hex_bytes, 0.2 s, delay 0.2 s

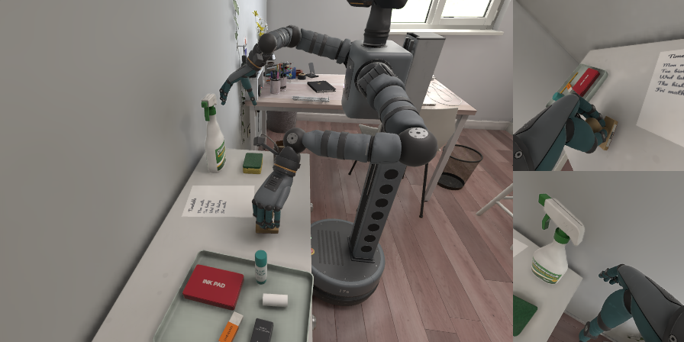R -71 358 958, 0 100 0, -99 0 14, 96, tips 15 -12 123, 21 106 124, 4 106 125, -13 107 122, -28 104 102. L 16 514 511, 0 100 0, 61 0 79, 6, tips 16 -35 123, 21 -54 124, 4 -58 125, -13 -52 122, -28 -54 110. Camera 1378, -1 57 82, 100 2 0

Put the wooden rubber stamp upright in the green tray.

8008008008008008000008008008008008008008008008008008008008008008007FF8046F8800800800FFF7FC8148048067ED80A80480E7FD800810801800800800
